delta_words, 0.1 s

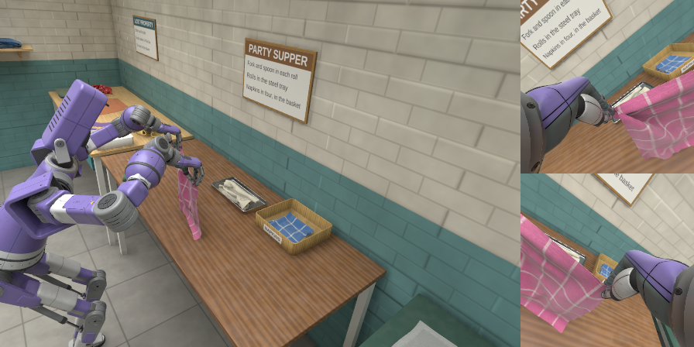R -219 639 1122, 17 98 10, 85 -20 50, 0, tips 12 41 125, 19 50 125, 4 53 127, -12 47 121. L -346 614 1372, 19 98 11, -84 22 -49, 0, tips 15 -49 123, 22 -54 127, 3 -47 125, -13 -47 121. Base. Camera 937, 3 46 89, 100 -7 0

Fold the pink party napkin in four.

R left 10 up 1 near 4 tipaway 0 open 1t505525490i501486494m501490494r500501500 L left 18 up 1 near 8 tipaway 1 ccw 3 tipright 1t503483492i497517493m501506497r500499500 B500500500
